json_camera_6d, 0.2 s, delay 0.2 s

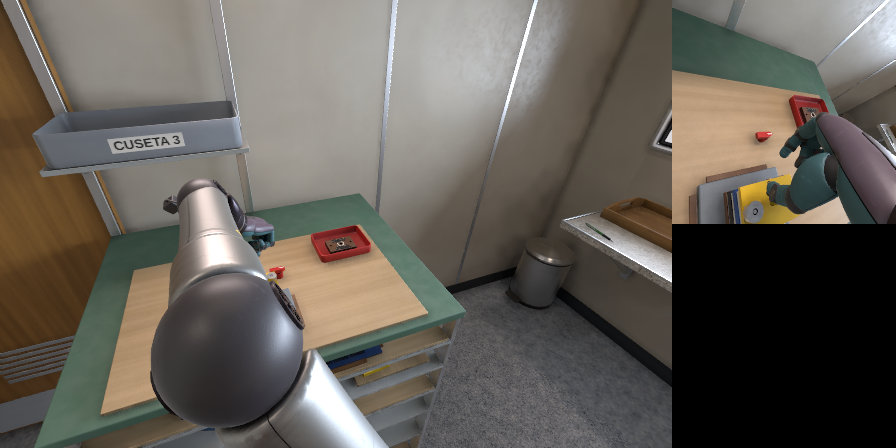R -191 77 730, 1 84 54, 33 -51 79, 19, tips 14 23 125, 15 71 125, 6 43 74, -10 40 66, -21 39 60. Base. Camera 626, 0 -84 -55
{"arm": {"position": [-0.191, 0.077, 0.730], "rotation": [-0.944, -0.174, 0.280, 0.330, -0.514, 0.792], "gripper": 0.019, "thumb": [0.014, 0.023, 0.125], "index": [0.015, 0.071, 0.125], "middle": [0.006, 0.043, 0.074], "ring": [-0.010, 0.040, 0.066], "little": [-0.021, 0.039, 0.060]}, "base": [0.000, 0.000, 0.000]}

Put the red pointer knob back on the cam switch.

{"arm": {"position": [-0.176, 0.055, 0.769], "rotation": [-0.993, 0.067, -0.097, -0.118, -0.543, 0.831], "gripper": 0.019, "thumb": [0.015, 0.023, 0.125], "index": [0.016, 0.071, 0.125], "middle": [0.006, 0.043, 0.073], "ring": [-0.010, 0.040, 0.065], "little": [-0.021, 0.039, 0.060]}, "base": [0.000, 0.000, 0.000]}
